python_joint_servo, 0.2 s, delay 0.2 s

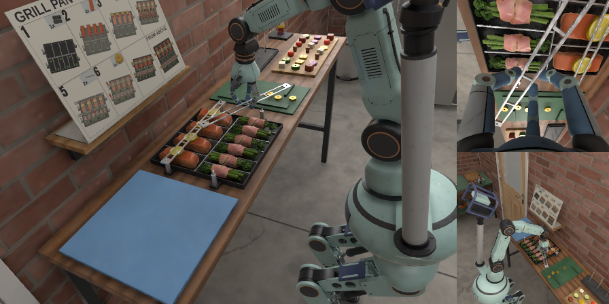R joints 18 3 105 4 57 12, 411 -127 111, 7 -2 -100, 85 -52 7, 28, tips 0 -30 147, 15 10 148, -15 10 149. Torso joints 147. Base. Camera 48 810 692, 34 -71 -62, -93 -36 -10
arm.servo_j([0.310, 0.052, 1.837, 0.073, 0.992, 0.207])
arm.gripper.move(0.028)
arm.move_thumb(0.000, -0.030, 0.147)
arm.move_index(0.015, 0.010, 0.148)
arm.move_middle(-0.015, 0.010, 0.149)
torso.move(0.147)
base.move(0.000, 0.000, 0.000)

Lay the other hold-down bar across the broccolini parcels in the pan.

arm.servo_j([0.061, -0.021, 1.933, -0.005, 0.947, 0.114])
arm.gripper.move(0.013)
arm.move_thumb(0.000, -0.021, 0.144)
arm.move_index(0.015, 0.005, 0.147)
arm.move_middle(-0.014, 0.004, 0.147)
